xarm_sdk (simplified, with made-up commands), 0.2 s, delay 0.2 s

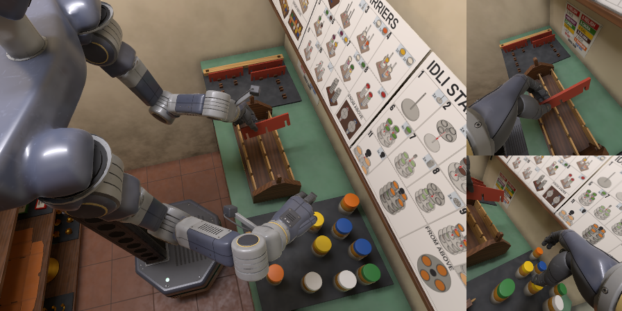R 479 -265 242, 32 20 -93, 80 48 37, 71, tips 15 4 125, 23 90 126, 6 90 125, -10 40 66, -21 39 60. L 457 67 200, 44 -26 -86, -11 -96 24, 1, tips 15 -39 125, 23 -56 125, 6 -55 125, -10 -43 56, -22 -42 51. Base. Camera 308 -485 944, 6 52 -85, 97 -22 -6
right.set_servo_cartesian([479.2, -264.6, 242.1, 158.1, -0.2, 121.1])
right.set_gripper_position(628)
right.move_thumb(15.1, 3.9, 124.8)
right.move_index(23.4, 89.9, 125.6)
right.move_middle(6.2, 89.7, 125.2)
right.move_ring(-9.9, 40.0, 65.8)
right.move_little(-21.1, 39.1, 59.5)
left.set_servo_cartesian([457.0, 67.2, 199.6, 164.3, -27.2, 1.0])
left.set_gripper_position(10)
left.move_thumb(15.4, -39.2, 124.6)
left.move_index(23.4, -55.9, 125.2)
left.move_middle(6.0, -54.8, 125.3)
left.move_ring(-10.1, -43.1, 55.9)
left.move_little(-22.1, -42.2, 50.6)
base.move(0.0, 0.0, 0.0)

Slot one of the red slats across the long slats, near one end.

right.set_servo_cartesian([479.0, -265.2, 242.1, 158.1, -0.2, 121.1])
right.set_gripper_position(633)
right.move_thumb(15.3, 3.1, 124.7)
right.move_index(23.4, 89.7, 125.6)
right.move_middle(6.4, 90.1, 125.2)
right.move_ring(-10.7, 40.1, 66.1)
right.move_little(-21.4, 39.1, 59.2)
left.set_servo_cartesian([457.4, -21.5, 169.3, 169.1, -24.0, 0.1])
left.set_gripper_position(0)
left.move_thumb(15.4, -53.2, 119.6)
left.move_index(22.6, -49.1, 122.7)
left.move_middle(5.5, -46.8, 121.4)
left.move_ring(-10.2, -43.3, 55.8)
left.move_little(-21.7, -42.2, 50.5)
